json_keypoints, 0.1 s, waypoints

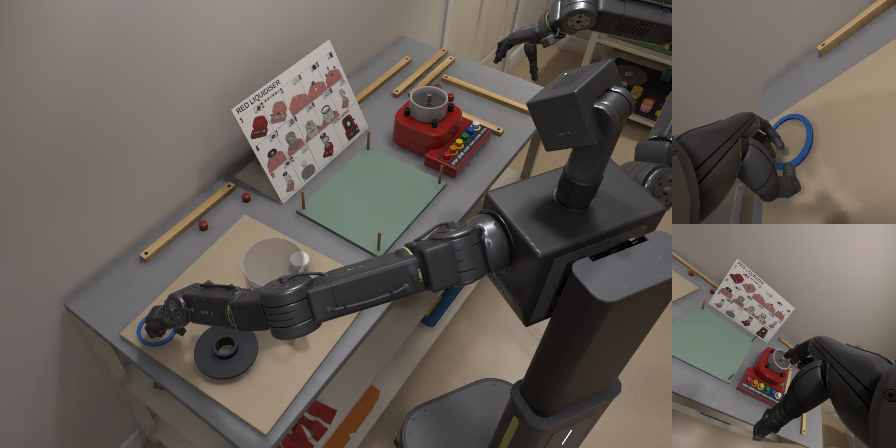R 449 -153 1286, 0 0 -100, 94 35 0, 81, tips 13 -10 103, 18 89 104, 3 90 105, -11 90 102, -24 88 86. L 368 743 872, 0 0 -100, -67 -74 0, 12, tips 14 -22 91, 15 -57 91, 5 -37 62, -8 -34 56, -17 -33 50. Base. Camera -468 661 2051, 62 -25 -74, -39 -92 -1
{"right": {"points": [448.9, -153.0, 1405.9, 401.7, -170.6, 1285.9, 496.0, -135.6, 1285.9], "thumb": [12.5, -10.4, 103.3], "index": [17.7, 89.1, 104.2], "middle": [3.3, 89.7, 105.3], "ring": [-10.6, 90.0, 102.2], "little": [-23.7, 87.9, 85.7]}, "left": {"points": [367.4, 743.2, 992.3, 357.3, 730.9, 872.3, 378.7, 754.5, 872.3], "thumb": [14.2, -22.2, 90.8], "index": [14.7, -56.8, 91.5], "middle": [5.3, -36.5, 62.4], "ring": [-8.4, -33.6, 55.6], "little": [-17.4, -32.7, 50.2]}, "base": [0.0, 0.0, 0.000]}

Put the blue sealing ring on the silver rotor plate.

{"right": {"points": [449.1, -153.8, 1405.8, 401.7, -170.6, 1285.8, 496.1, -135.8, 1285.9], "thumb": [12.5, -10.3, 103.3], "index": [17.8, 89.0, 104.3], "ring": [-10.6, 89.9, 102.2]}, "left": {"points": [367.9, 741.7, 992.0, 357.8, 729.4, 872.0, 379.2, 753.0, 872.0], "thumb": [14.2, -21.6, 89.6], "index": [14.7, -56.9, 91.6], "middle": [5.0, -36.4, 62.4], "ring": [-8.4, -33.7, 55.6], "little": [-17.9, -33.2, 49.7]}, "base": [-0.5, 0.9, 0.000]}
